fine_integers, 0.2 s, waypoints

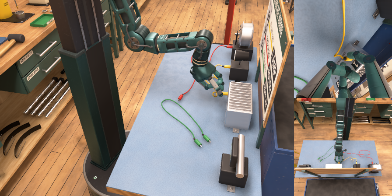R 498 103 56, 55 17 -82, 78 24 57, 32, tips 0 29 107, 19 11 153, -19 11 153. Base. Camera 772 -784 779, -45 63 -64, 84 54 -6
49838,10343,5551,16039,21648,6820,3214,0,2945,10672,1869,1079,15255,-1911,1104,15261,0,0,0

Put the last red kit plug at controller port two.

48467,10008,7862,16046,21551,6823,3115,0,2979,10607,1874,1040,15259,-1917,1064,15265,-22,0,4
